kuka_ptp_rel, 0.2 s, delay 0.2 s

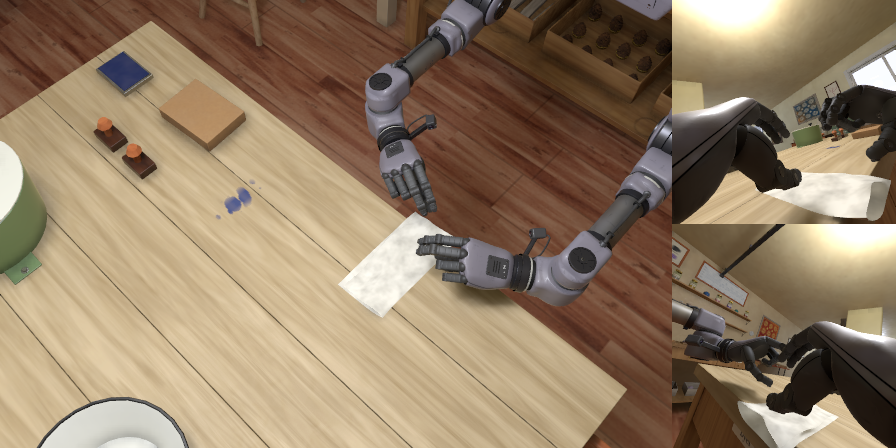R joints -13 2 102 101 -57 -77, 400 -30 69, 31 82 -48, 49 30 82, 48, tips 15 15 125, 23 78 125, 5 79 125, -11 40 66, -27 37 59. L joints -2 3 92 101 -56 -77, 468 38 69, 32 -81 -49, -49 29 -82, 48, tips 15 -15 124, 23 -78 125, 5 -79 125, -11 -40 66, -27 -37 59. Torso joints 712. Base. Camera 973 344 1120, -35 -38 -86, -70 71 -3

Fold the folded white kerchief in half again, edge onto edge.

R: PTP_REL {A1 -0.29, A2 0.50, A3 -2.47, A4 2.47, A5 -0.52, A6 -3.30}
R: GRIP(48.0)
L: PTP_REL {A1 -4.13, A2 -0.35, A3 0.86, A4 1.84, A5 -0.64, A6 -3.89}
L: GRIP(48.0)
